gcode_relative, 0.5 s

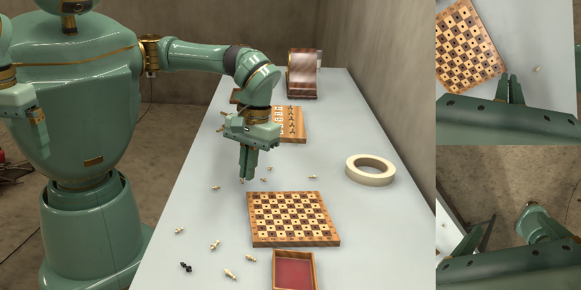R 486 -227 967, 0 0 -100, -77 -64 0, 110. L 680 170 861, 3 -12 -99, -97 -25 0, 5. Camera 1190 -291 1283, -71 53 -46, 60 80 -1

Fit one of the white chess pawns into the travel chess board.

T1 G91 G1 X0.0 Y-0.1 Z0.0
T2 G91 G1 X51.8 Y56.5 Z4.0 A-14.4 B-5.0 C53.5 S0.0
